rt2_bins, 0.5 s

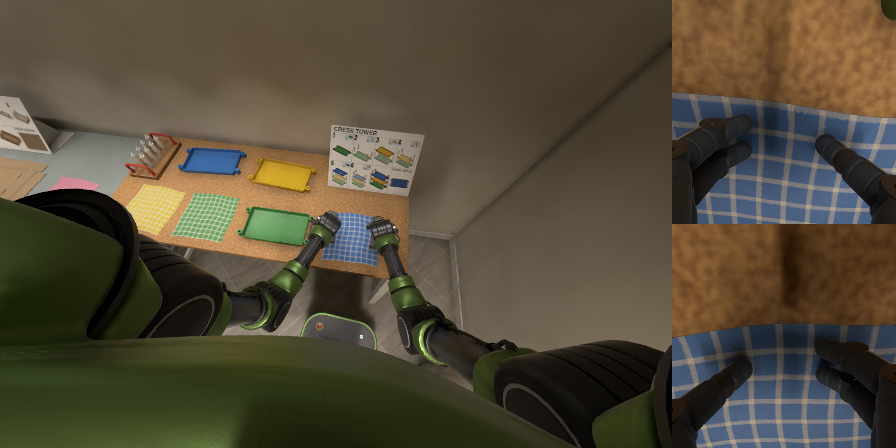R 538 -61 17, -1 0 -100, -99 -11 1, 49, tips 0 -34 145, 12 32 146, -12 32 146. L 520 132 17, -1 0 -100, 99 11 -1, 49, tips 0 34 145, 12 -33 146, -12 -33 146. Base. Camera 94 14 963, 45 10 -89, 22 -97 0

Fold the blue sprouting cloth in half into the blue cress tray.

0 128 128 128 128 130 126 202 128 130 128 128 126 128 128 124 128 128 128 129 128 129 128 173 128 131 128 128 131 128 128 132 128 128 128 128
